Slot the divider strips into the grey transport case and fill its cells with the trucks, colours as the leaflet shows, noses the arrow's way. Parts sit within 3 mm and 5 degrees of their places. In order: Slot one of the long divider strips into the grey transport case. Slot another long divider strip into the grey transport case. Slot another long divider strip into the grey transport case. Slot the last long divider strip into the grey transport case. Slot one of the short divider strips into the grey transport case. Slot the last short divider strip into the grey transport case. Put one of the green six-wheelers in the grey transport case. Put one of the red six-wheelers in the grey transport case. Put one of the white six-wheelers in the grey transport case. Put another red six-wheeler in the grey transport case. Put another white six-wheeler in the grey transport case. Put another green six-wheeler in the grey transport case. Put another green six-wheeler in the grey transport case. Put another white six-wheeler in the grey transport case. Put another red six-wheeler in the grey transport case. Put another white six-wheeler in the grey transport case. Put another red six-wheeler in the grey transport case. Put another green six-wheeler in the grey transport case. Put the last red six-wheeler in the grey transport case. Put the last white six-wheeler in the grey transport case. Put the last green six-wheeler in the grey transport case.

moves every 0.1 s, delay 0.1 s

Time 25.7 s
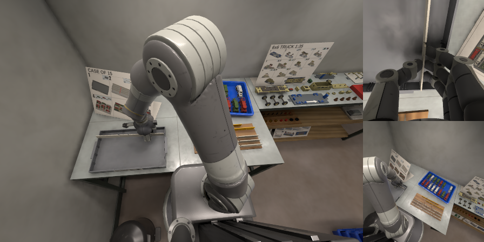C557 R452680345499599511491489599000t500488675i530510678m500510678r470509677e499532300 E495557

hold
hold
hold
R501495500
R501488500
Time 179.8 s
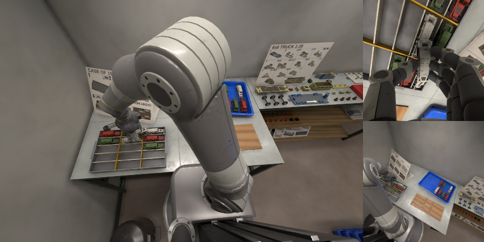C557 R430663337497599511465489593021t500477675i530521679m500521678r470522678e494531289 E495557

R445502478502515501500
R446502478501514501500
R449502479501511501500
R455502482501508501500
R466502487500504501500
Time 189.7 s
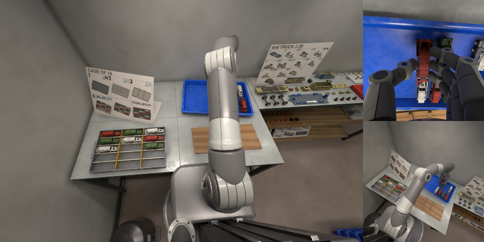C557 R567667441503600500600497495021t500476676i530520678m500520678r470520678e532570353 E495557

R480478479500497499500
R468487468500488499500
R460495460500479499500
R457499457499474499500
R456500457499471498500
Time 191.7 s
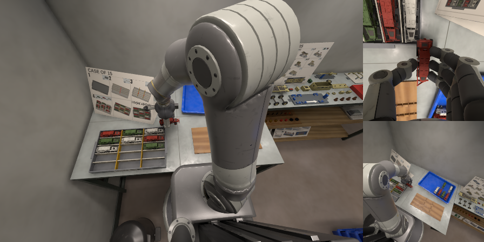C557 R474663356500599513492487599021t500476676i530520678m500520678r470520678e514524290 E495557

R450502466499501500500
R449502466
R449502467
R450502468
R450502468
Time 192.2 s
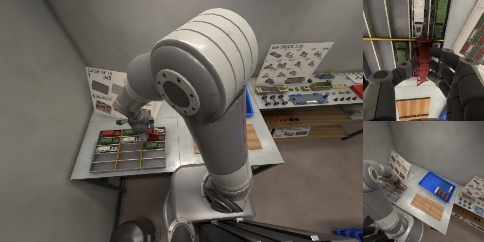C557 R446664337500599512493488599021t500476676i530520678m500520678r470520678e503527287 E495557

R452502469
R458502473
R469502480
R480503487
R491502494
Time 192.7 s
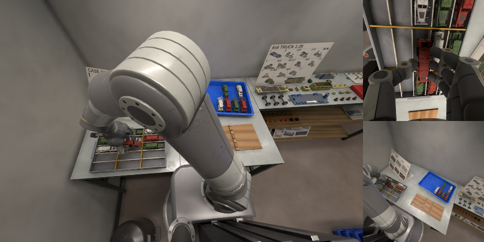C557 R425666324500599512493488599021t500476676i530520678m500520678r470520678e492531285 E495557

hold
hold
hold
R500506500501500501500e496502496
R500514501502500501500
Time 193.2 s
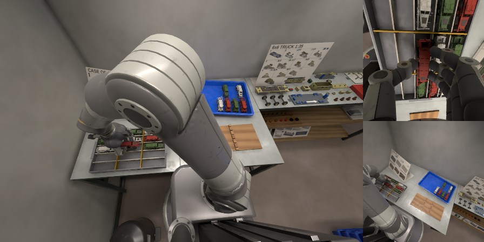C557 R425667324499599512493488599021t500476676i530520678m500520678r470520678e491532284 E495557

R500520500
R501522501
R501519500
R500513499
R500506499
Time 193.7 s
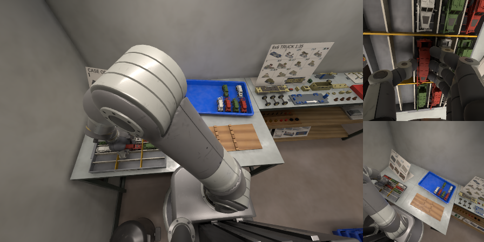C557 R425677324499599513493487599021t500476676i530520678m500520678r470520678e485535286 E495557

hold
Rt500518494i500488496r500488496
hold
Rt500514495i500491497m500493498r500491497
Rt500505498i500497499m500498499r500497499
Rt500499500i500501500m500501500r500501500
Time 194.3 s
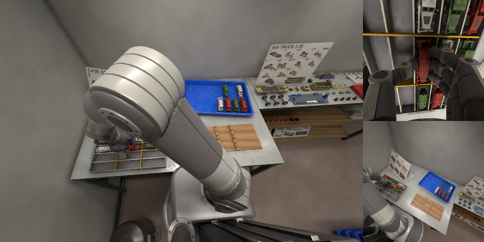C557 R425677324499599513493487599021t500476676i530520678m500520678r470520678e485535286 E495557

Rt500498500i500502500m500502500r500502500
Rt500497500i500503500m500503500r500503500
Rt500498500
hold
hold
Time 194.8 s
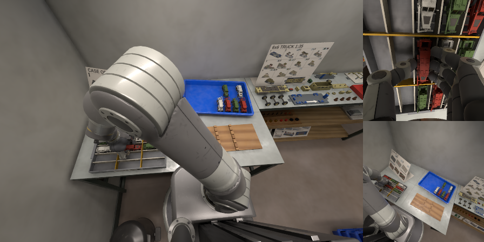C557 R425677324499599513493487599027t500473676i530523679m500524678r470524678e485535286 E495557

R500499500t500499500
R500491500
R501482501
R509477505t500501500i500502500r500501500
R520478511500499500500t500501500m500501500
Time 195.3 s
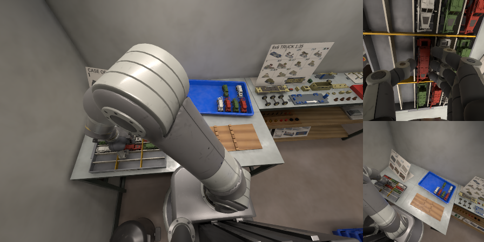C557 R425672324499599513493486599029t500472676i530524679m500524678r470524678e490532285 E495557

R534485520500496500500
R546492526499492500500i500500499
R551496529499488499500
R552497529499484499500
R552498529499483499500
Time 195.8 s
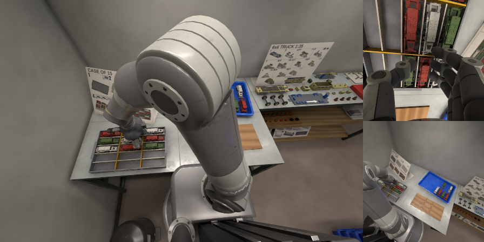C557 R447666337497599512478487597029t500473676i530525678m500525678r470525679e506526288 E495557

R552499529499483499500
R551499529499483499500
R551499529499483499500
R551499529499483499500
R551499530499483499500
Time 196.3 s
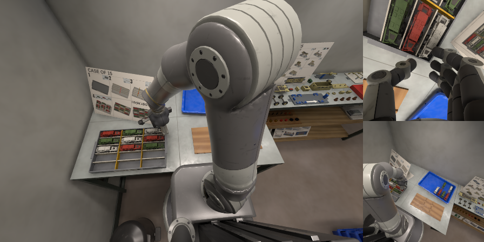C557 R476666353494599509448489585029t500473676i530525678m500525678r470525679e519524292 E495557

R551499529499483498500
R551499529499483498500
R551499529499483499500
R552500529500483499500
R552501529500482498500
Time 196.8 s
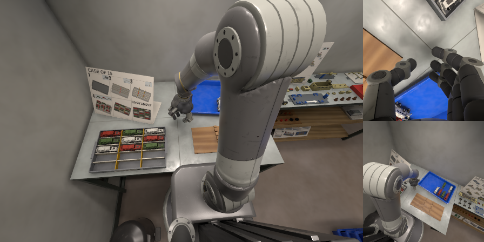C557 R505665369493600505423492564029t500473676i530525678m500525678r470525679e528525300 E495557

R551501529500482498500
R551501529499483498500
R551501529500483498500
R551502529500483499500
R551502529500483499500
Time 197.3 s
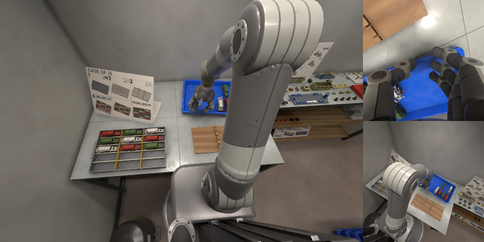C557 R533666385494600502406494535029t500473676i530525678m500525678r470525679e538530313 E495557

R551502529500483498500
R549502528500484498500e517514522
R546503526501488499500e516515521
R541505523501493499500e517515518
R529508516501496499500
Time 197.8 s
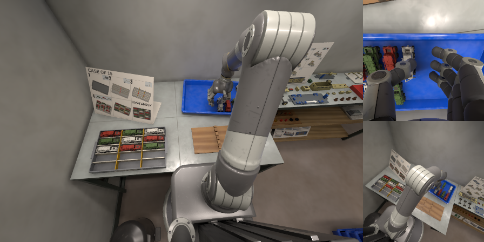C557 R561667400496600500400496508029t500473676i530525678m500525678r470525679e549539325 E495557

R516510509
R506506504
hold
hold
hold
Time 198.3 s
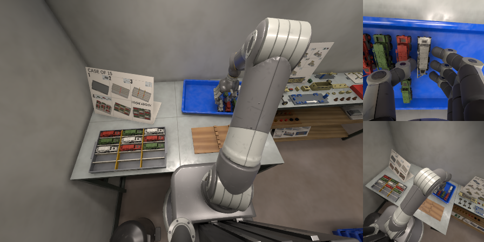C557 R567670404496600500400496505029t500473676i530525678m500525678r470525679e551541327 E495557

R499505500
R499510501
R499513501
R500514500
R500512499
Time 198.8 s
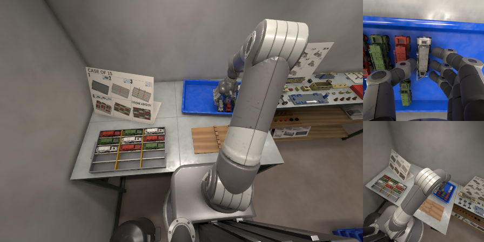C557 R567675404496600500400496505029t500473676i530525678m500525678r470525679e552544330 E495557

R500509500
hold
hold
R500500500
hold
Rt500504500i500497500m500496500r500495499
